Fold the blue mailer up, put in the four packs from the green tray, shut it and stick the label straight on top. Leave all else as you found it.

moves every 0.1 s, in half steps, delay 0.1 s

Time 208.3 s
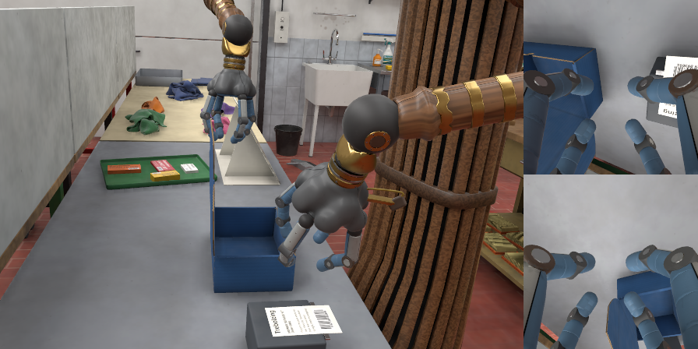C519 R482586580494599487553492415059t500460679i539500679m500539679r461500679e471481686 L528600443479589540572542445064t500542679i542500679m500458678r458500679e643505418

R444514593505528497500i504500500m500504500r496500500
R443512591503528497500t500495500i505500500m500506500r494500500
R441512589503530497500m500504500r496500500
R441514589505530497500t500495500i505500500m500505500r495500500e535488542
R441514589505528497500e531486534
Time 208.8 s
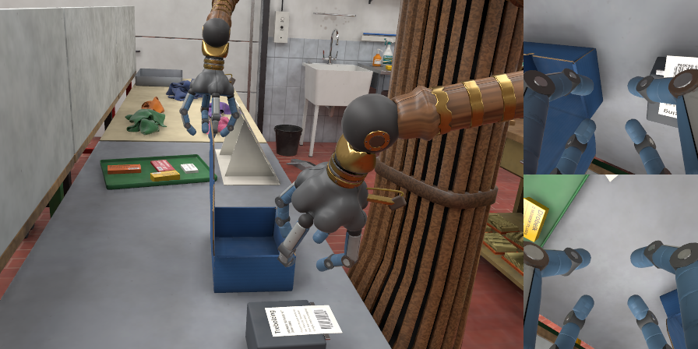C519 R466590605495599491527493404074t500453679i546500679m500547679r453500679e485478706 L528600444479589540572542445064t500542679i542500679m500458678r458500679e642505418

R440514586503528497500t500495500i506500500m500505500r495500500e531494532
R440514586503528497500i504500500e528500528
R440514586504528499500t500495500i506500500m500506500r494500500e523500522
R439514588504528499500i503500500m500504500r496500500e517502514 L502498500
R439514588503528497500t500495500i505500500m500506500r494500500e517506514
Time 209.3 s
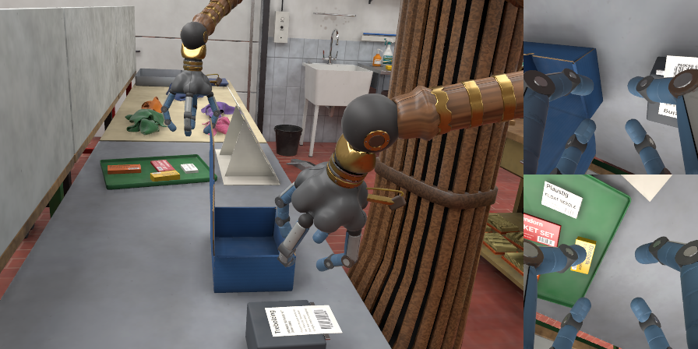C519 R451594627497600495503495400085t500447679i552500679m500552679r448500679e494476715 L528600444479589540572542445064t500542679i542500679m500458678r458500679e642505418

R440516586502526499500m500503500r497500500e514506512
R442516587504524499500t500495500i506500500m500505500r495500500
R444518587504522499500i504500500
R444516587502522499500t500497500i503500500m500504500r496500500
R453514575502518499500i502500500m500502500r498500500e499512498
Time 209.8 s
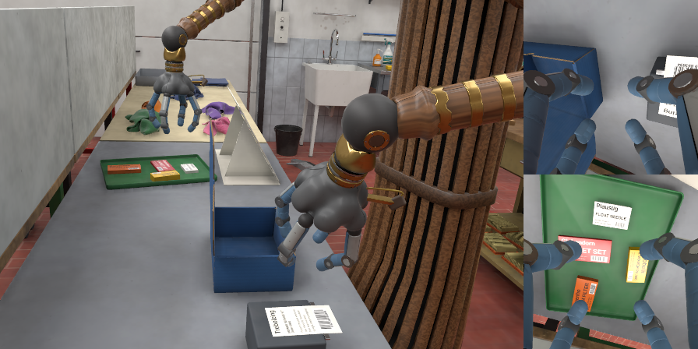C519 R434598651499600499478498403099t500441679i559500679m500559679r441500679e498479719 L528600444479589540572542445064t500542679i542500679m500458678r458500679e642505418

R475506541502510500500
hold
hold
hold
hold
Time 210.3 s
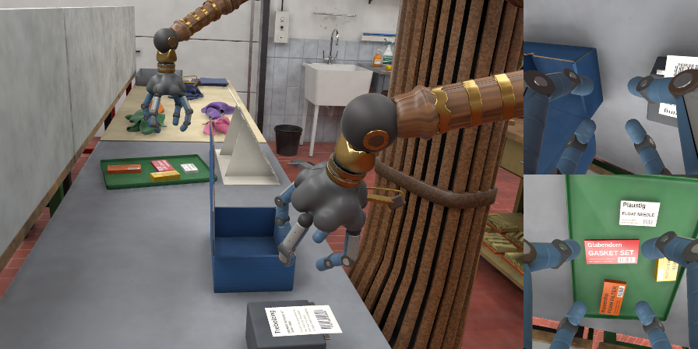C519 R425601663500600500467500405103t500439679i562500679m500561679r439500679e499480719 L528600444479589540572542445064t500542679i542500679m500458678r458500679e642505418

hold
R502500499 L502498500
L502498499
R502498499
hold
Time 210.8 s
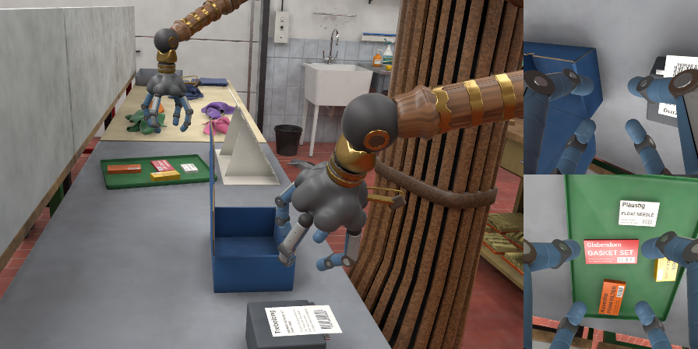C519 R425601663500600500467500405103t500439679i562500679m500561679r439500679e498480719 L528600443479589540572542445064t500542679i542500679m500458678r458500679e642505418

hold
R492540498
R484582496t500499500m500501500r499500500
R483600496500498500500e474570465
R482596498e476564463
R488588497e480560464
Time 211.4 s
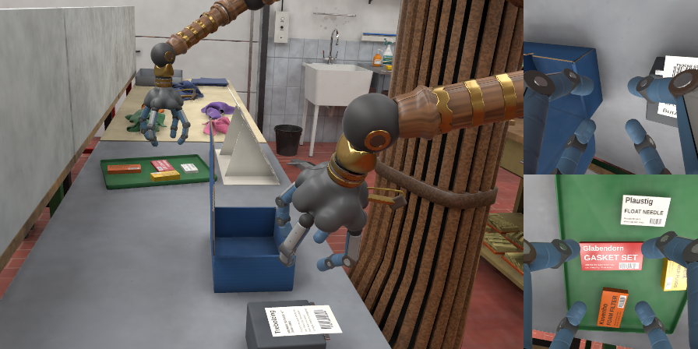C519 R423613662500600500468500405103t500438679i562500679m500562679r438500679e495491714 L528600443479589540572542445064t500542679i542500679m500458678r458500679e642505418

R497578497e487556470
R500560500e493542478
R504544501
R502522500
hold
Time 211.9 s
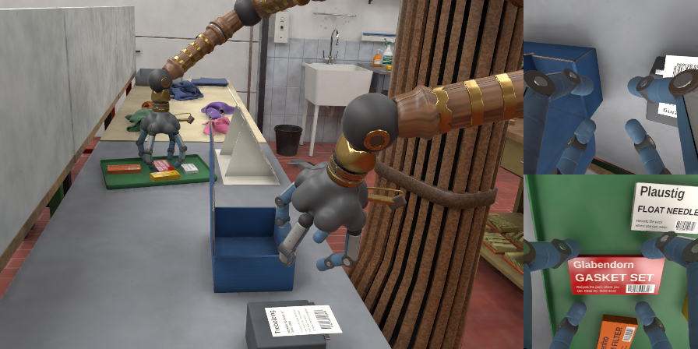C519 R421635662500600500468500405104t500438679i562500679m500562679r438500679e492504708 L528599443479589540572542445064t500542679i542500679m500458678r458500679e642505418

hold
Rt500503500i498500500m500497500r502500500
Rt500508500i492500500m500492500r508500500
Rt500512500i488500500m500488500r512500500
Rt500512500i488500500m500488500r512500500
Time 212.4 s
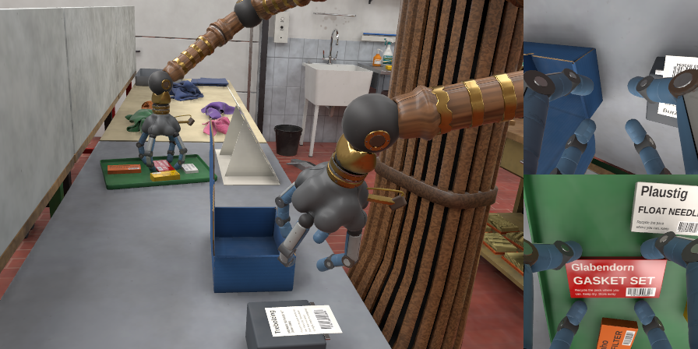C519 R421636662500600500468500405095t500443679i559500679m500558679r442500679e492504708 L528600443479589540572542445064t500542679i542500679m500458678r458500679e642505418

Rt500512500i489500500m500488500r512500500
Rt500501500i500501500m500499500r501500500
R502502499t500504498i495501498m500494498r506499498
Rt500508497i489501497m500489496r512498496
R502500499t500511496i486502496m501485495r516498495
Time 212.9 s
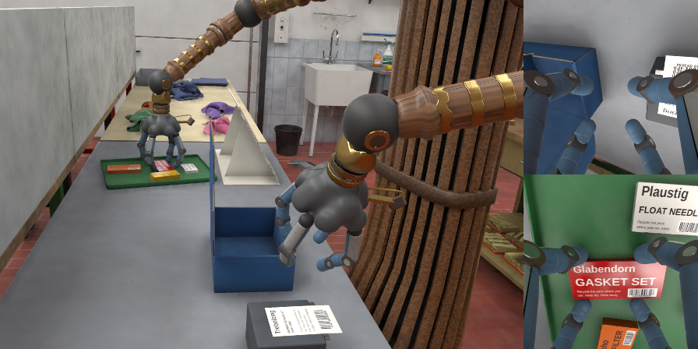C519 R420636662500600500468500405081t500449679i551499678m499551679r448501679e492504708 L528600443479589540572542445064t500542679i542500679m500458678r458500679e642505418

R502484499m502487497r514498496
R502466500m503490498r512497497
R502444500t500504499i493502498m503494498r507498498
R502426500i492502498m503492498r508498498e500452516
R502416500m503492497e500444516
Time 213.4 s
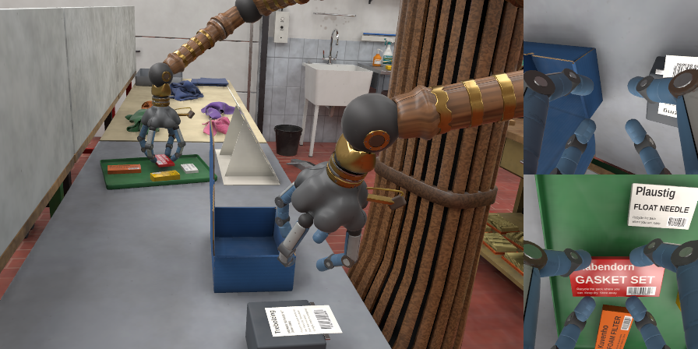C519 R420627662499600500468500405070t500455677i546497677m497545677r455502677e493500710 L528600443479589540572542445064t500542679i542500679m500458678r458500679e642505418

R502418500t500505498e502452515
R502450500i492503497e499470506
R502484500e498494500
Re493500494
hold
